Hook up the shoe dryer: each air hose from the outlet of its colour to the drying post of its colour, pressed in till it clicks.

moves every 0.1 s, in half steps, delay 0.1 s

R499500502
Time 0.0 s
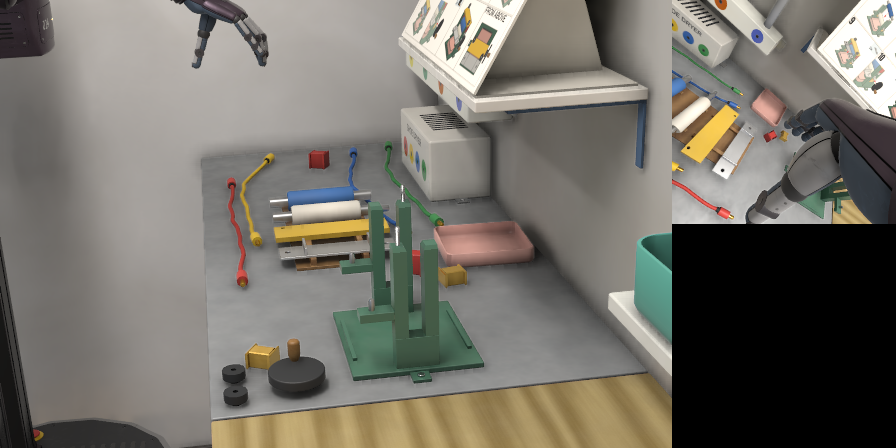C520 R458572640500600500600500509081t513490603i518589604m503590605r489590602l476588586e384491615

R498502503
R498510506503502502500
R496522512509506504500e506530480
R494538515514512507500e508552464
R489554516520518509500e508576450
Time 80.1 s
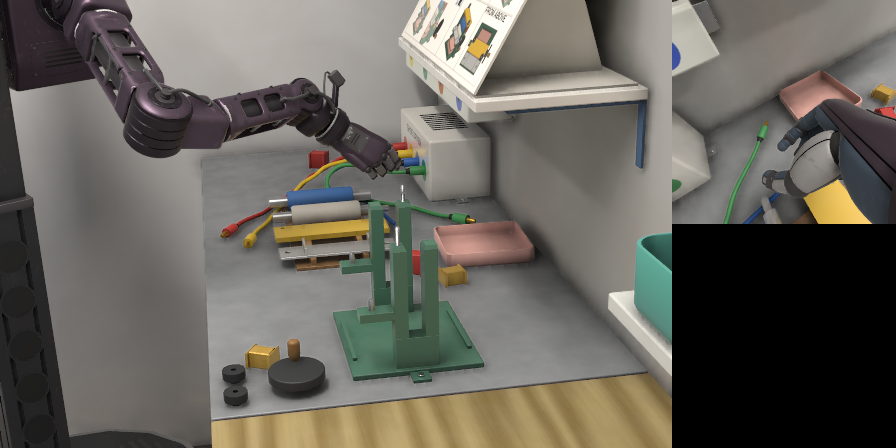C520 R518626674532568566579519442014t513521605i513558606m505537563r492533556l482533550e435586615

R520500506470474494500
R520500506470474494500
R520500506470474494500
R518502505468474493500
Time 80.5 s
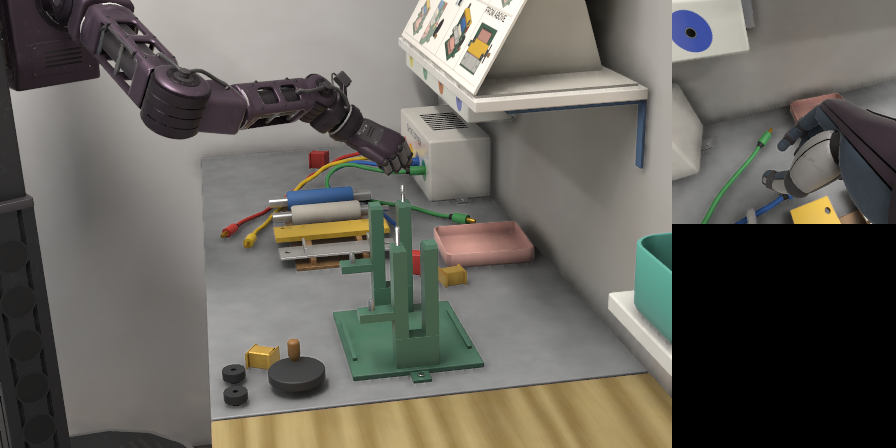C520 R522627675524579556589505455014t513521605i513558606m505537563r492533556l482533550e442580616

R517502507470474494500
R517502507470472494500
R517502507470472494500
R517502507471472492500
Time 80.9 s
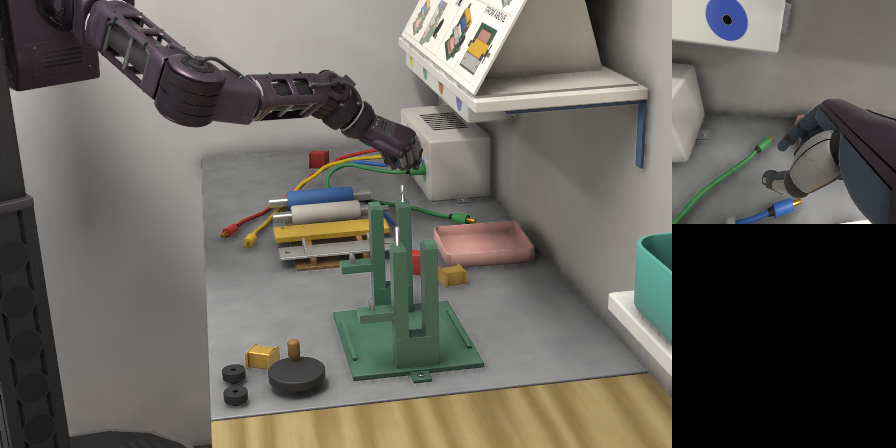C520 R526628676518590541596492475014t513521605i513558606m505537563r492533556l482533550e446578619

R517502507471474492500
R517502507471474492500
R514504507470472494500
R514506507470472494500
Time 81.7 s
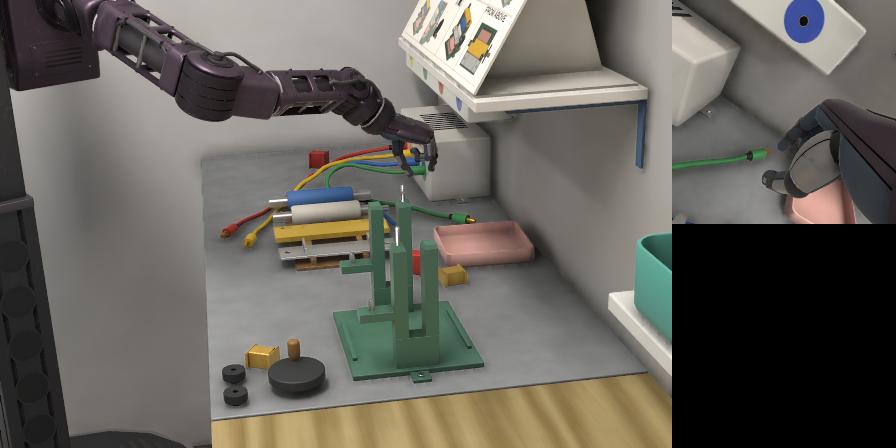C520 R533630677517598512597481514014t513521605i513558606m505537563r492533556l482533550e452579625

R514508507471472492500
R514508507471472492500
R514506507471474492500
R513508506472474491500
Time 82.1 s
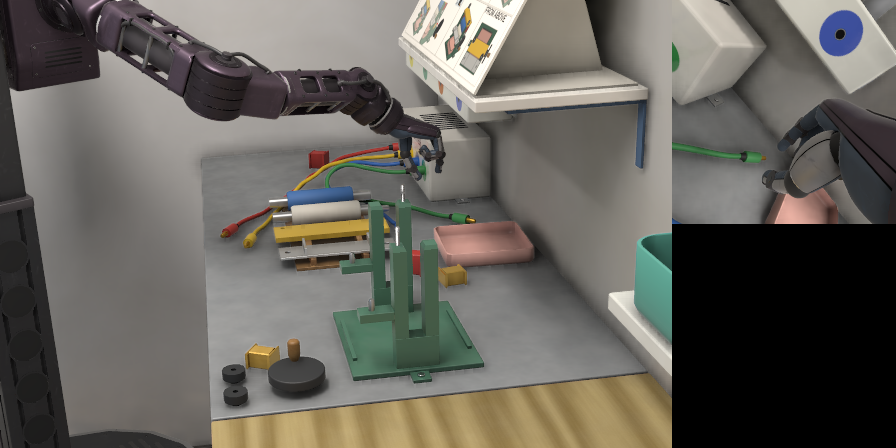C520 R536632678522598496591481536014t513521605i513558606m505537563r492533556l482533550e455580629

R513508506472474491500
R513510506470472491500
R513510506470472491500
R513512506470472491500
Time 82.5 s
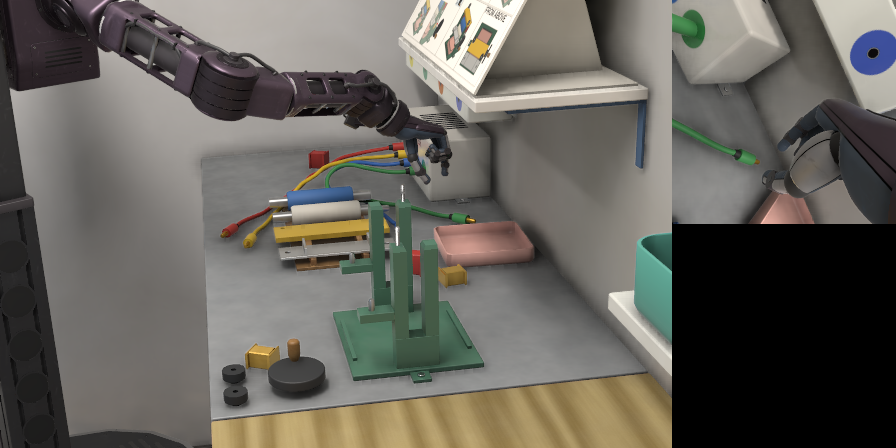C520 R539634678529594481582485555014t513521605i513558606m505537563r492533556l482533550e457580632

R513514506471474490500
R513516506471474490500
R513516506472474491500
R513514506475476490500
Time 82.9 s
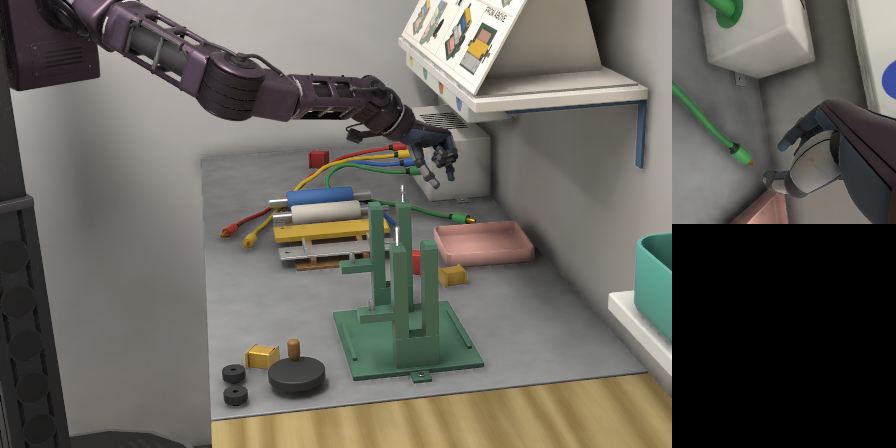C520 R542637679540587470570493571014t513521605i513558606m505537563r492533556l482533550e459582636

R511516505478482490500
R513522506486488493500
R515524506
R512518504498498499500
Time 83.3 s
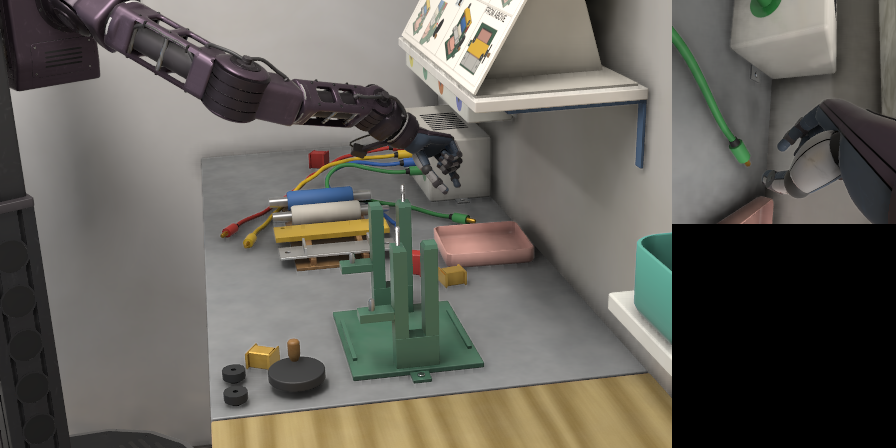C520 R546640679548580464561499579014t513521605i513558606m505537563r492533556l482533550e460584640

hold
hold
hold
hold
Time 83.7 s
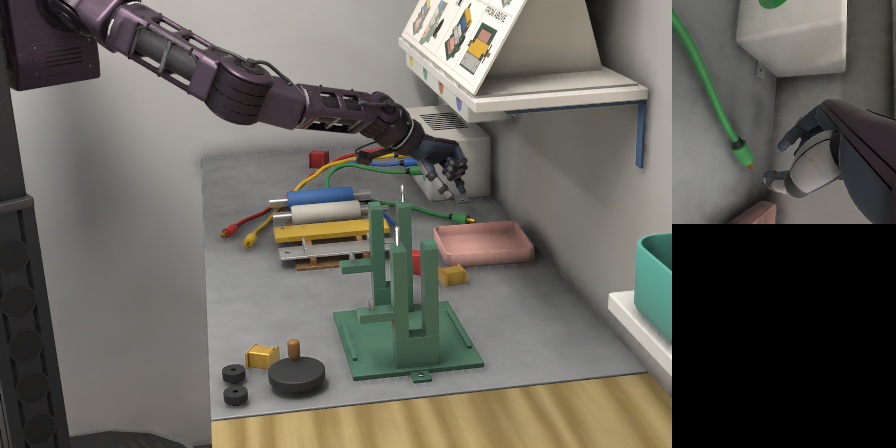C520 R547642680548580464561500580014t513521605i513558606m505537563r492533556l482533550e460584641

hold
hold
R496498502
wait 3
R499512504500502500500
R501528506
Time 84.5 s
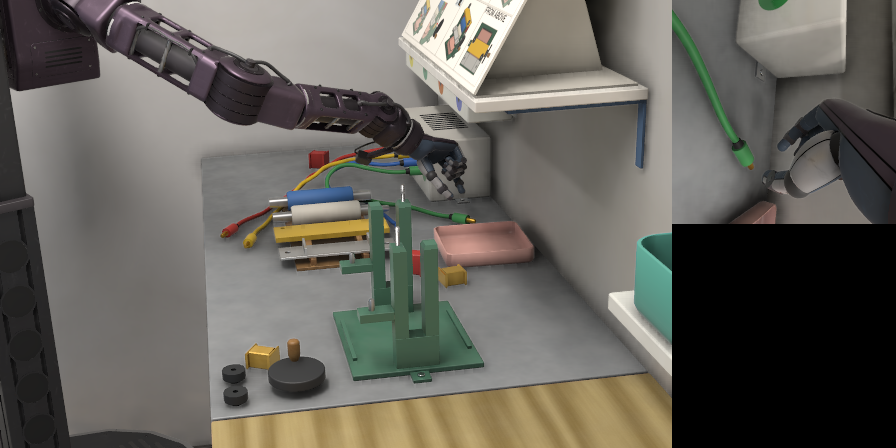C520 R547642680548580464561500580014t513521605i513558606m505537563r492533556l482533550e460585642

R502544508500504500500
R501550506498504499500
R498546506
R498536503
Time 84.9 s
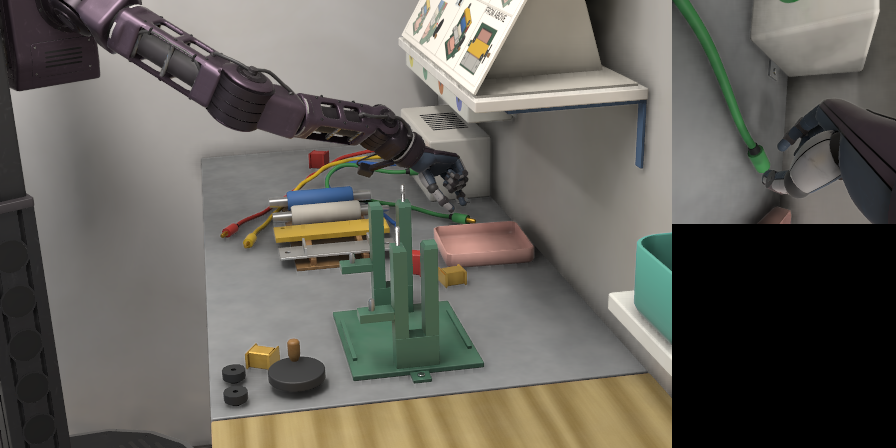C520 R547651681547580462563500578014t513521605i513558606m505537563r492533556l482533550e460590648

R497518501
R497506501
hold
Rt500505500i500494500
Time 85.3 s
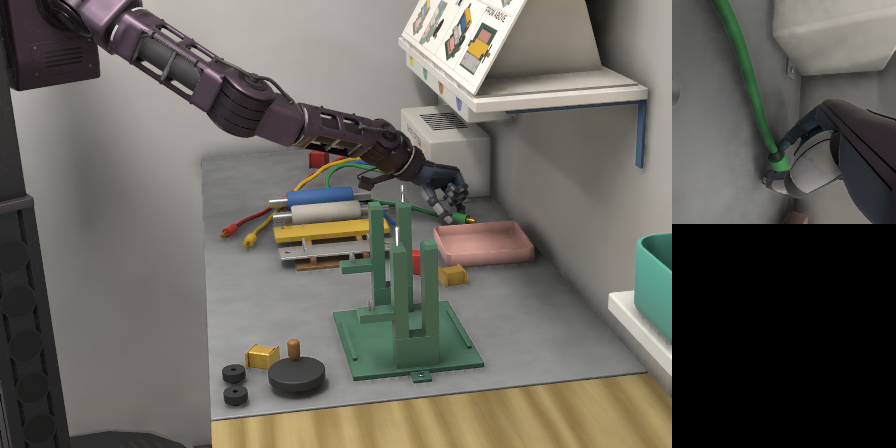C520 R547654681547580462563500578014t513521605i513558606m505537563r492533556l482533550e460591649

hold
R499498502t500505500i500493500
Rt500505500i501493500
Rt500501499i500497499
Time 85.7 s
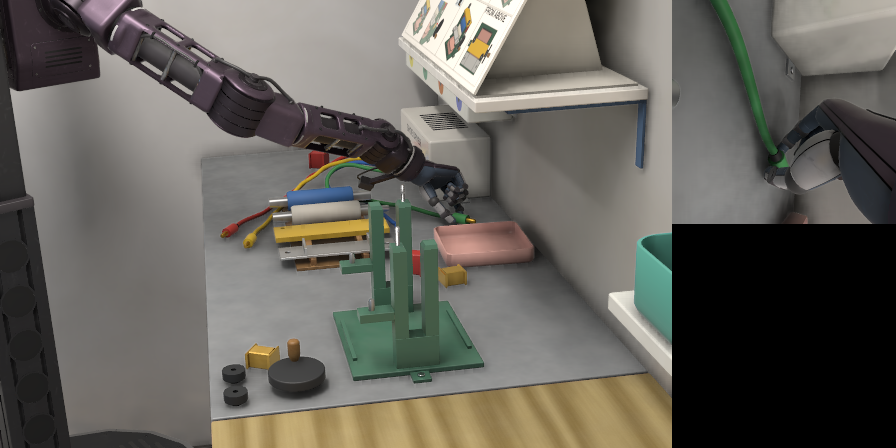C520 R547654681547580462563500578007t513525605i513552607m505537563r492533556l482533550e460591649

Rt500507498i501492497m500500499r500501499l500500499
Rt501513496i502487495m500500497r500500497l500500498
Rt502517494i503485494
R497498501m500500497r500500497l501500498
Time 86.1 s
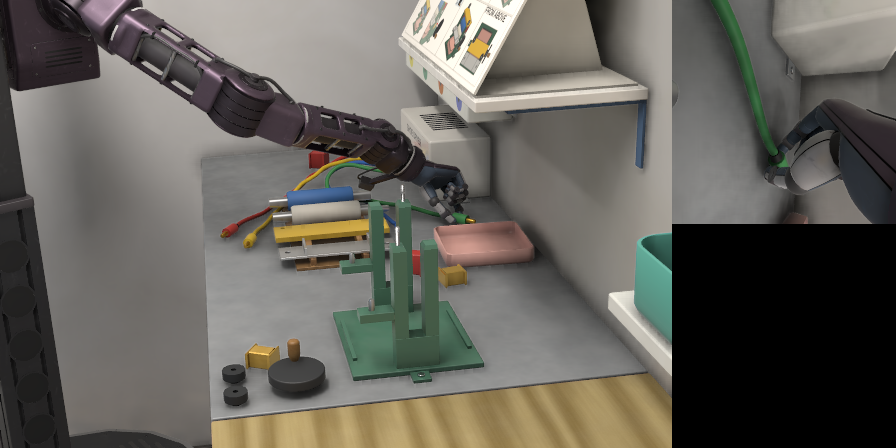C520 R547654681547580462563500578005t513526604i513551605m506537560r492534554l482533548e460591649

Ri502485494m500500497l501500498
Rt501515495i502484494r500500498
Rm500500497r500500498l500500498
hold
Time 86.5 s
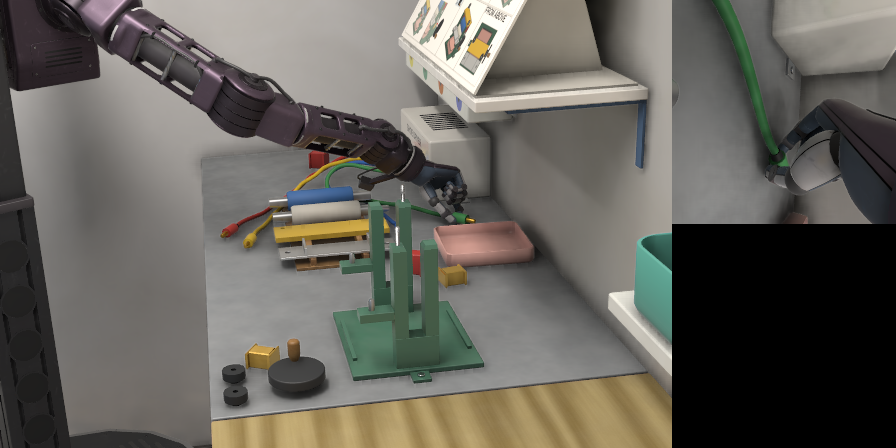C520 R547654681547580462563500578005t513526604i513551605m506537557r492534551l483533546e460591649

Rm500500497r500500498l500500498
hold
hold
R505482493t502515495m500501498r500501498l500501499
R510464485498500499500
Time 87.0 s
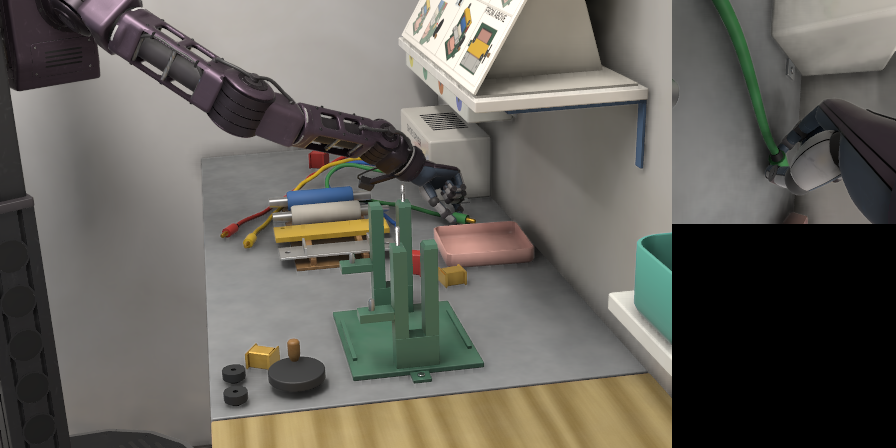C520 R548654681547580462563500578005t513526604i513551605m506537554r492534549l482533544e460591649

R522444472496502495500
R527436461493502493500
R535432446489508488500r499501499l500501499
R537434440484512484500
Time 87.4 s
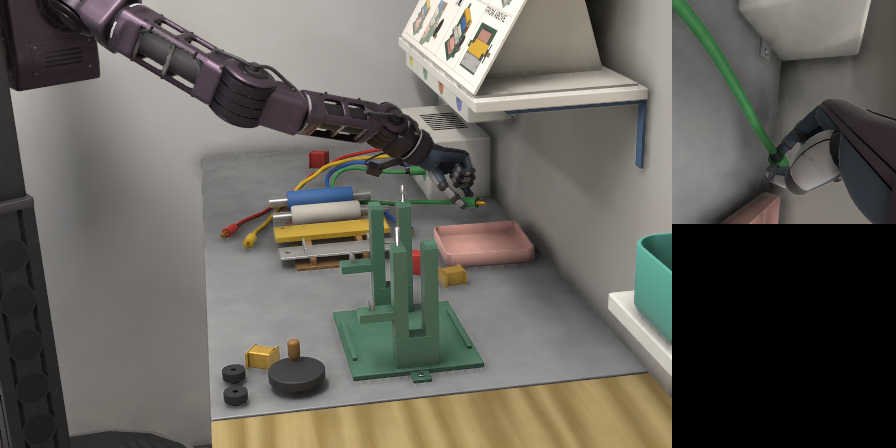C520 R553642673550576458564500577005t513526604i513551605m506538553r492535548l482534543e461585645

R538438434480520479500
R535442432477522477500
R530444428478522475500
R522446423477518477500e503486485
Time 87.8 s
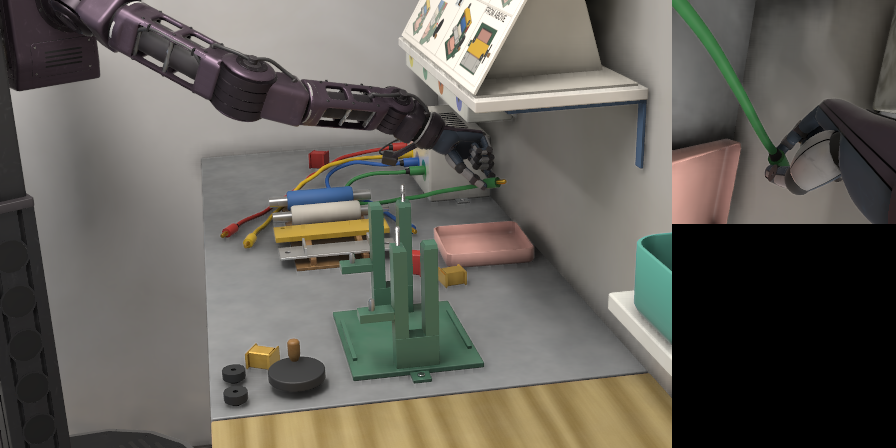C520 R560631660553561442574500567005t513526604i513551605m506538553r491535547l482535543e462583643

R512446419478516480500
R502448416478514482500
R498448416480514484500
R496450414480514484500
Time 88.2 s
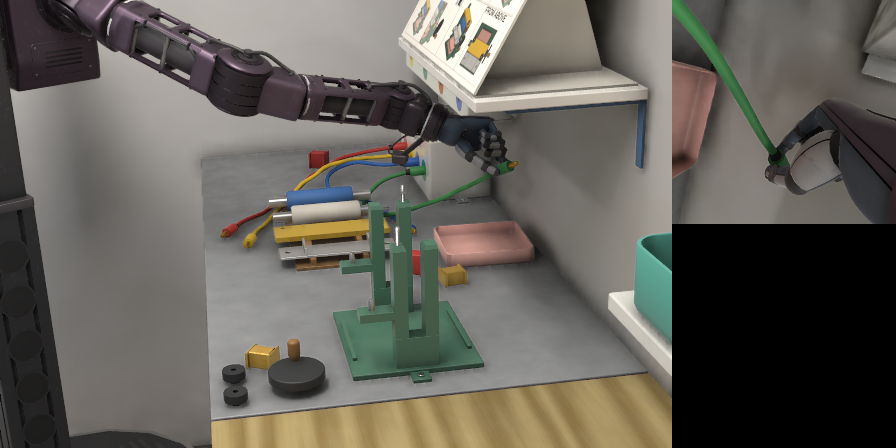C520 R562619641553544427581500559005t513526604i513551605m506538553r491535547l482535543e460580637

R495452419481512485500
R496456424482510487500
R496464439484508491500
R496474456489506495500
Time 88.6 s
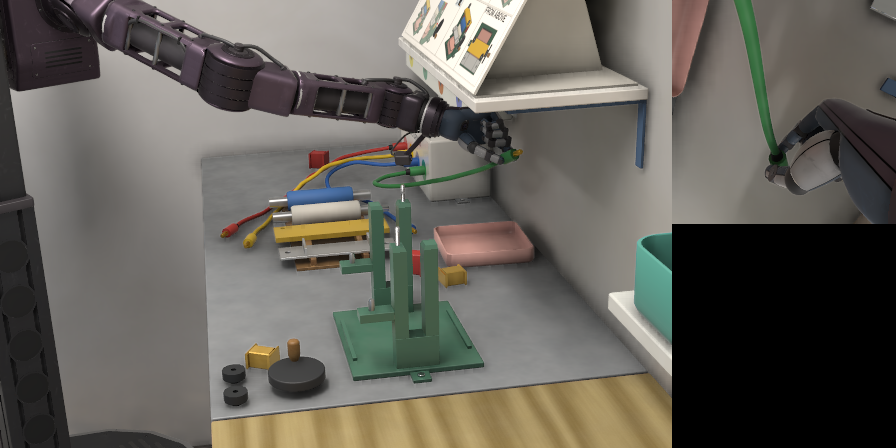C520 R562612628551532420584500554005t513526604i513551605m506538553r491535547l482535543e458576632

R496486478495504497500
R497492491
hold
hold
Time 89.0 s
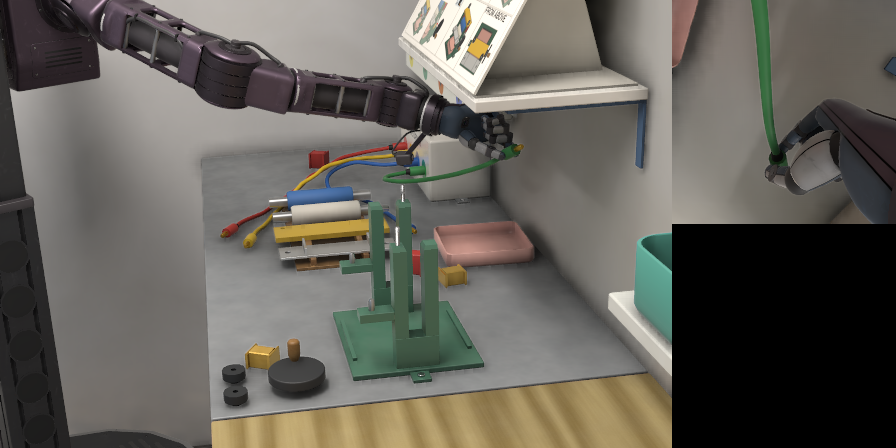C520 R561610625550530419585500553005t513526604i513551605m506538553r491535547l482535543e458576630

hold
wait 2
R490496515502496501500
R481492528503492502500
R468486543508484506500
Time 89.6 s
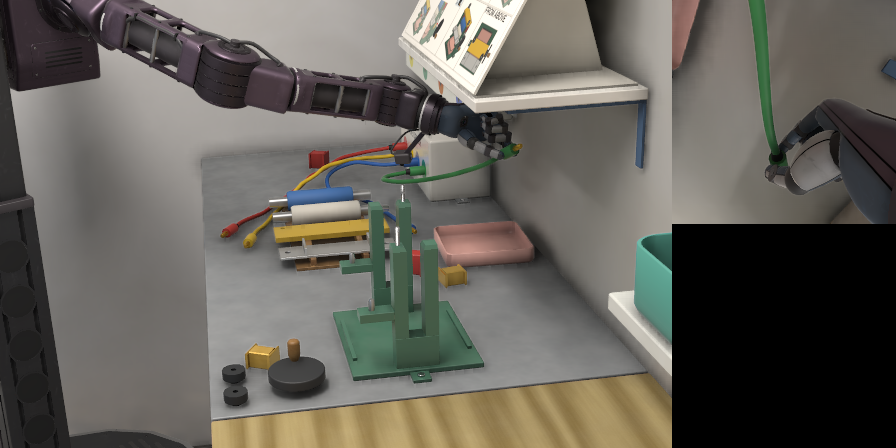C520 R560610627552531420584500554005t513526604i513551605m506538553r491535547l482535543e457575629

R460480555512476511500
R449478567517470514500
R444478573517468517500
R441478581517466517500
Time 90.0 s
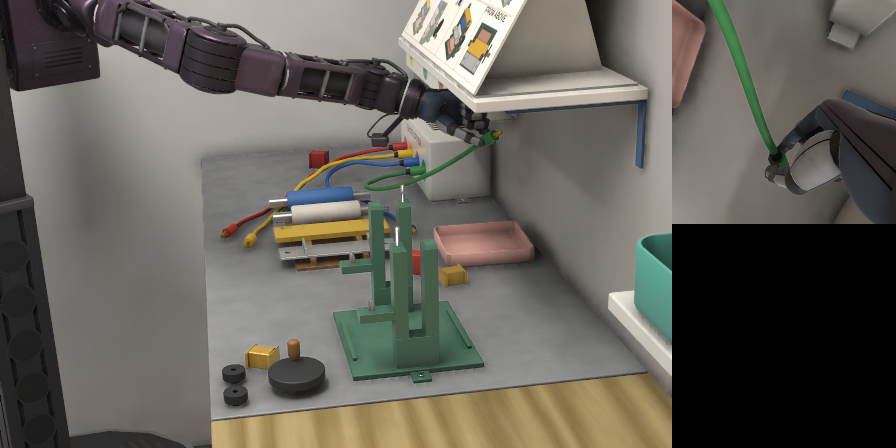C520 R552606639562542433573501568005t513526604i513551605m506538553r491535547l482535543e453566620

R440476587517464517500
R440478590515464517500
R442478594515466517500
R447480597512466518500
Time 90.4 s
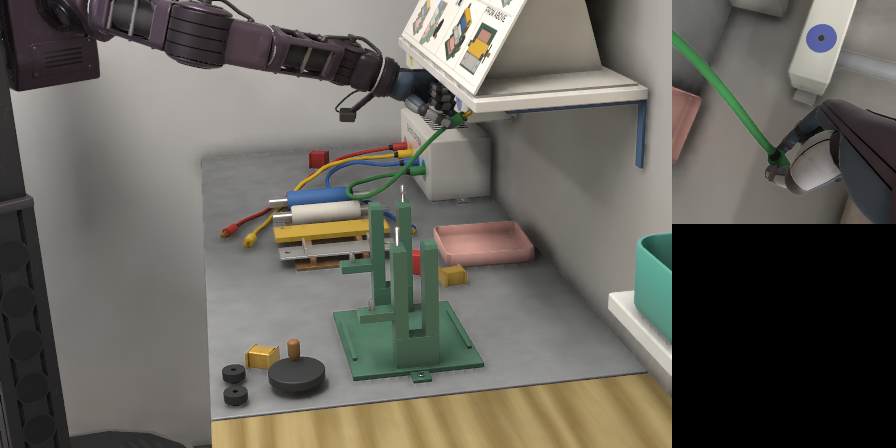C520 R541603657569555454556500583005t513526604i513551605m506538553r491535547l482535543e450557616

R454482602510468517500
R462486605509468518500
R467490608508468520500
R473492610506468519500
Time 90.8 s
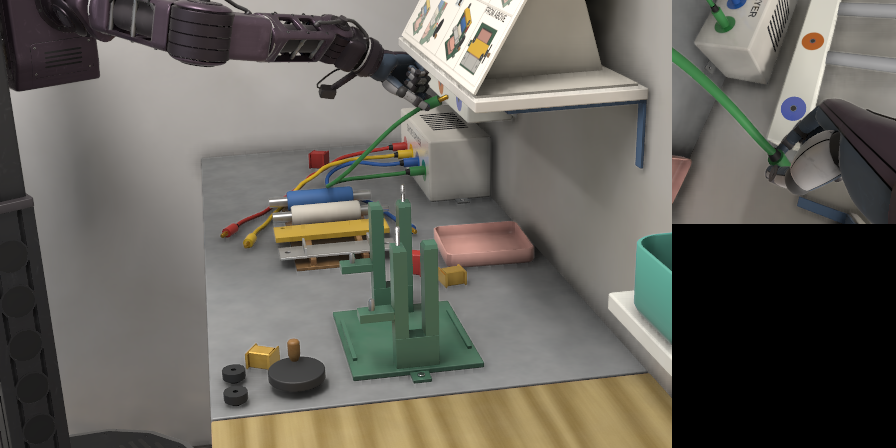C520 R534600677570566472537501593005t512526604i513551605m506538553r491535547l482535543e452559618

R475492609506468519500
R475490609505470518500
R477492608506472516500t504515495r500501500e534532553
R475494609504474515500e537528562
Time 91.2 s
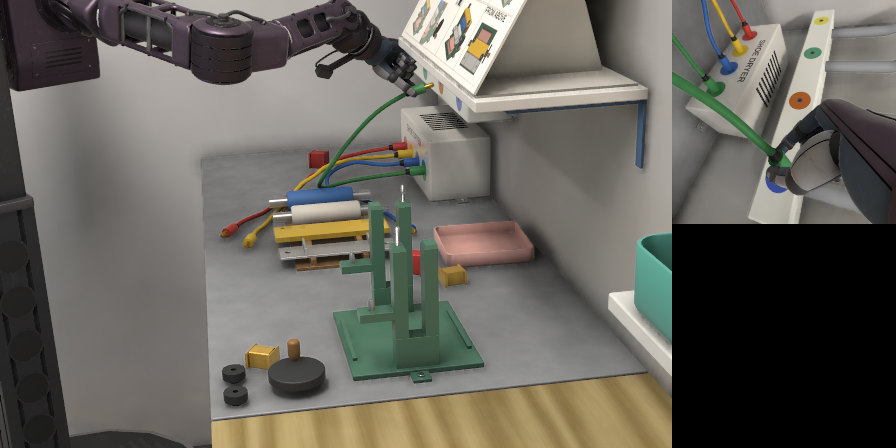C520 R529599701565576490515500599005t512526604i513551605m506538553r491536547l482535543e459567628

R477494608504476512500
R474496608502478511500
R473500610502480508500
R473504610500482507500
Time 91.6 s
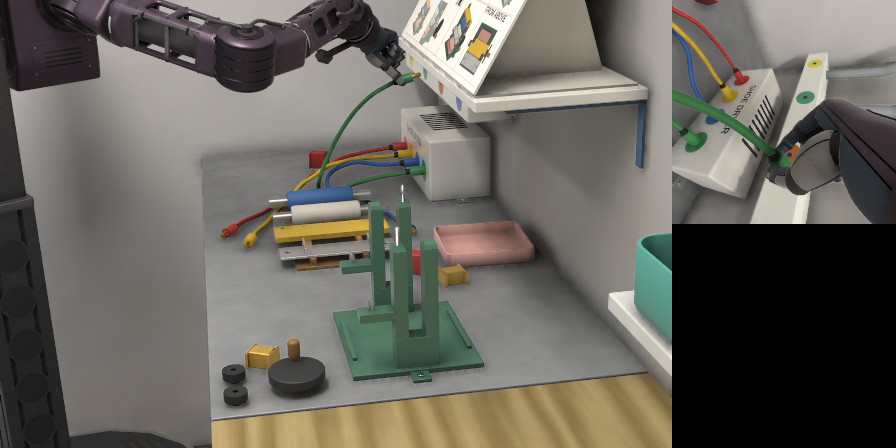C520 R524599722560580500500500600005t512526604i513551605m506538553r491536547l482535543e465572641

R473506610499484504500
R471506609498484503500
R471508609494484501500
R478510609496486499500t505515495
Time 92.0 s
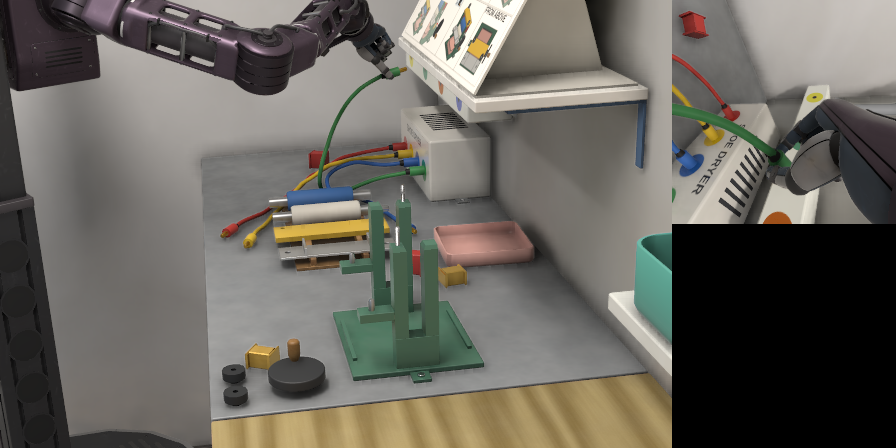C520 R520600741558582504491502600005t511526604i513551605m506538553r491536547l482535543e470576659

R488512606494488498500
R512512588494490498500
R535512565495492497500
R544510538497496498500
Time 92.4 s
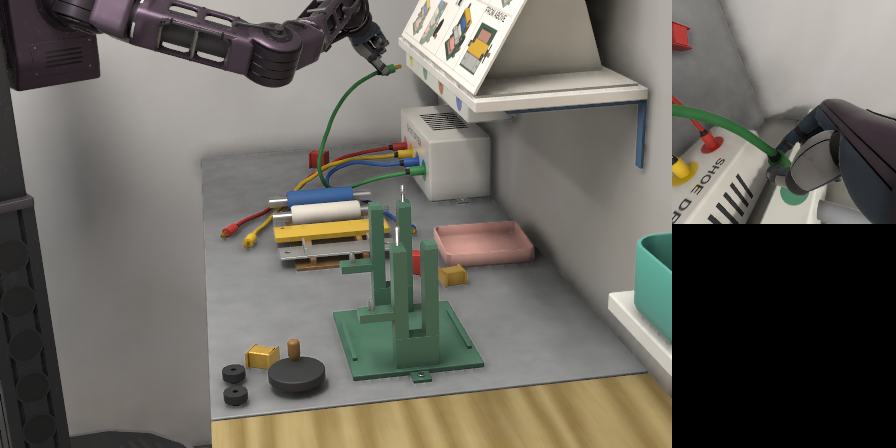C520 R522603759558581504484506598005t512526604i513551605m506538553r491536547l482535543e471576677

R541506518
R524502504t506515495
R509500501501500498500
hold
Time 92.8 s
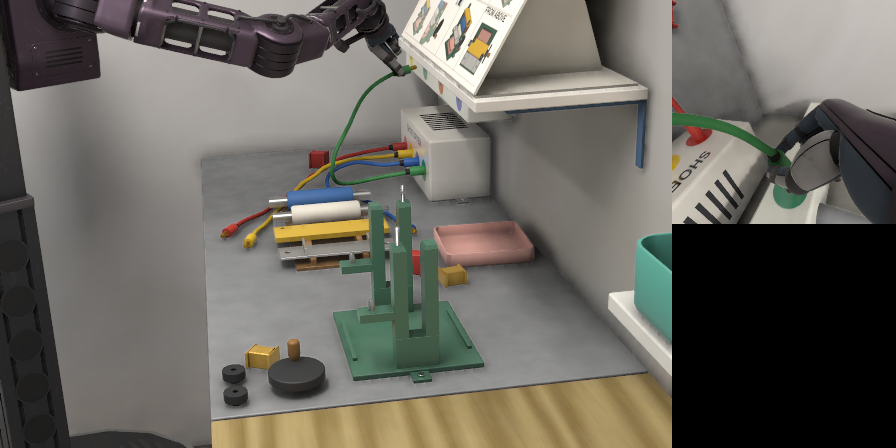C520 R528604761559581504483507598005t512526604i513551605m506538553r491536547l482535543e471575683

hold
hold
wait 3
R502500501501510498500
R509504501501520498500
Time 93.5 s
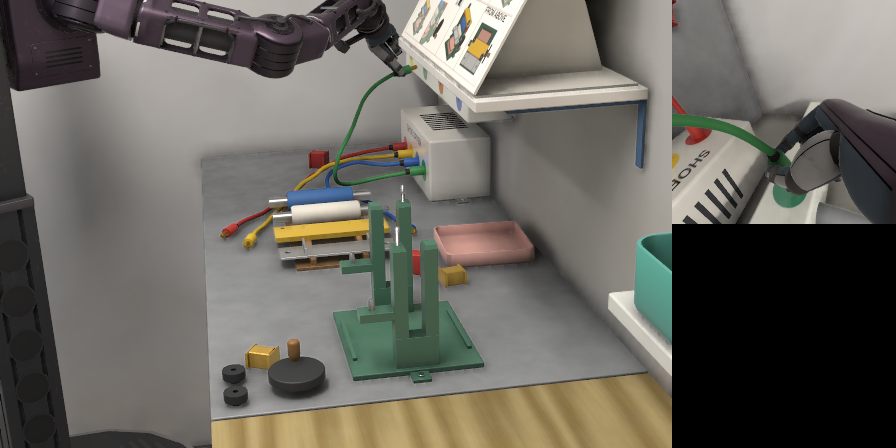C520 R528604761559581504483507598005t512526604i513551605m506538553r491536547l482535543e471575683

R511508502501526498500t507515495i502485494
R511506502501524498500
R507502505
R508500503500506500500
